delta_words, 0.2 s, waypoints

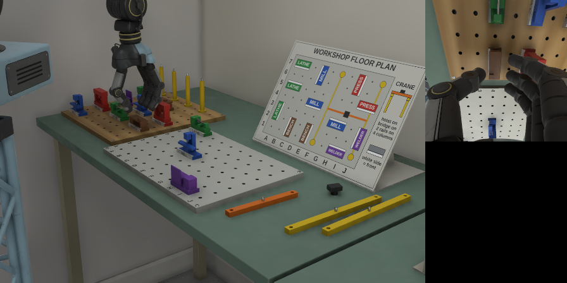R -216 463 1560, 5 100 4, 81 -6 59, 36, tips 0 -31 176, 30 29 178, 0 28 178, -30 29 178. Camera 539, 0 35 94, 100 0 0

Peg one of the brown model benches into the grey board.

R right 1 down 11 near 1 tipaway 0 open 1t500500500i500500500m500500500r500500500
